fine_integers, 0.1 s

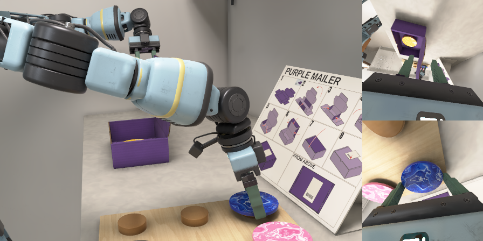R 603 -468 39, 26 -10 -96, 35 94 0, 100. L 575 225 243, -8 -61 -79, 99 -13 0, 45. Base. Camera 242 -1061 397, 32 91 -26, 94 -34 -4
60283,-46785,3935,5060,28198,-746,9992,57540,22524,24320,19740,17257,-6780,4485,0,0,0

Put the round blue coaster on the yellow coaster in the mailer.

60258,-46796,3944,5062,28201,-757,9161,57532,22509,24315,19741,17256,-6782,4485,0,4,0
